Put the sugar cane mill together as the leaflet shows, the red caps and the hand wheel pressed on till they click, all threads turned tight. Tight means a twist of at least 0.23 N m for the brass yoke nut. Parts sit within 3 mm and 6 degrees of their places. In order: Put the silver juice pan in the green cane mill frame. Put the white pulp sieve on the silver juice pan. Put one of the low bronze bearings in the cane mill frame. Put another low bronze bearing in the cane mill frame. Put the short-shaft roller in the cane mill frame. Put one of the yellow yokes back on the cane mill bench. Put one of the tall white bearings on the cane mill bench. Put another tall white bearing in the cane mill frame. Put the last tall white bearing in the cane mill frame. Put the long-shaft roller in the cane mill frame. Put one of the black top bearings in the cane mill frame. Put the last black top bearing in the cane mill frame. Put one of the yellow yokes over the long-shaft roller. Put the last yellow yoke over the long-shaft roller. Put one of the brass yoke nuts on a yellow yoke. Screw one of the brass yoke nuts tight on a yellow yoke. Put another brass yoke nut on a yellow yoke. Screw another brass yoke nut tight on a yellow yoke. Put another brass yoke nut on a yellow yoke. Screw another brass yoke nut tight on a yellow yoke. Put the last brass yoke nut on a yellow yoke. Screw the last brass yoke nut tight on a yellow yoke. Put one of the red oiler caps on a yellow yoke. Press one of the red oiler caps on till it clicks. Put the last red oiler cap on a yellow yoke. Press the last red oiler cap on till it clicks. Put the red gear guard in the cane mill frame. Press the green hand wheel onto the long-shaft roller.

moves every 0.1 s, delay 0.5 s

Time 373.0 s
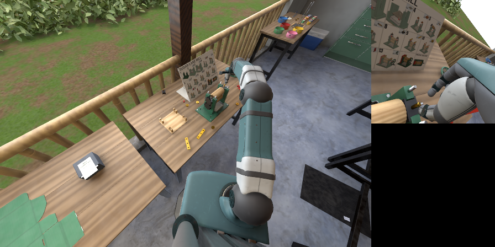C557 R575656443503600503512497599010t516529624i516564625m506543573e561579328 E512557

R453503474501484493500
R453503472501484494500
R454504471501484494500
R456504469501484493500
R458503469501484493500
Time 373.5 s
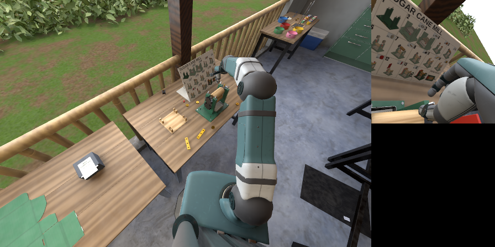C557 R556648435512599505490496599010t516529624i516564625m506543574e551564321 E512557

R461503469501484494500
R469503474501487495500
R478502481501491496500
R487501489501495498500
hold
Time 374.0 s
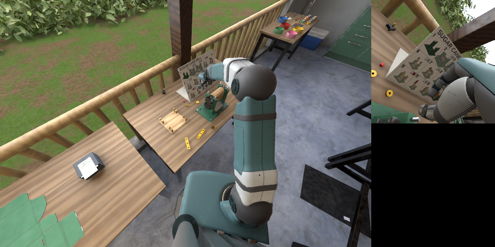C557 R530650419523596514457497590010t516529624i516564625m506543574e542554312 E512557

R498500499
hold
hold
hold
B500500499
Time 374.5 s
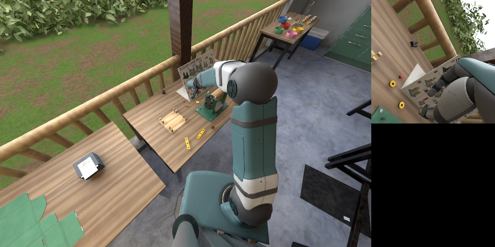C557 R516651408528594522439500579010t516529624i516564625m506543574e537549306 E512557

B500500490
B500500474
R501500501 B500500458
R502500501 B500500445
B500500436
B500500430
R501500500 B500500429
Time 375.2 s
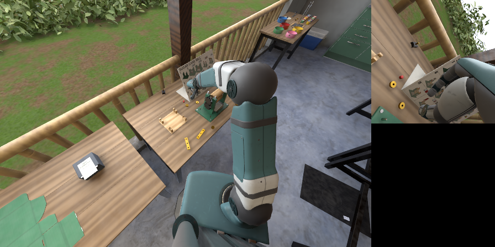C557 R516651407528594522439500579010t516529624i516564625m506543574e537549305 E512557

B500500432
B500500439
B500500449
R499499499 B500500463
B500500478
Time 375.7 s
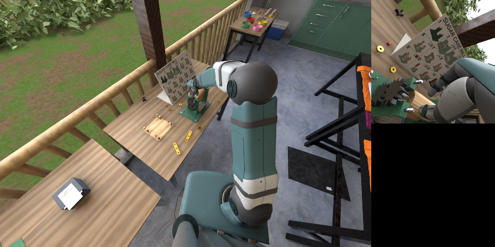C557 R516651408528594522439500579010t516529624i516564625m506543574e539549306 E512557

R499500499 B502500494
R499500500 B508500507
B518500519
B530501528
R500501502 B540501537
